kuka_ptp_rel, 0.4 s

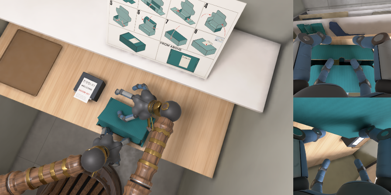R joints 33 26 -34 60 59 -83 -91, 702 -180 131, 5 70 -71, 13 70 70, 119, tips 0 -69 178, 68 2 179, 0 69 179, -69 0 179. L joints -44 12 -9 81 -7 -84 3, 486 -190 93, 21 -2 -98, -63 76 -15, 83, tips 0 50 179, 51 0 179, -1 -52 179, -52 -2 179. Torso joints 644. Base. Camera 534 -343 1134, 21 8 -97, 35 -94 0

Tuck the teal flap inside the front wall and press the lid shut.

R: PTP_REL {A1 0.79, A2 -1.85, A3 -1.14, A4 1.01, A5 -0.24, A6 1.20, A7 -11.92}
R: GRIP(119.3)
R: SET_index({index_x 1.2, index_y -2.0, index_z 0.2})
L: PTP_REL {A1 -0.11, A2 -0.23, A3 -0.13, A4 0.29, A5 -0.05, A6 -0.29, A7 -0.01}
L: GRIP(84.7)
L: SET_ring({ring_x 1.1, ring_y 0.2, ring_z 0.0})
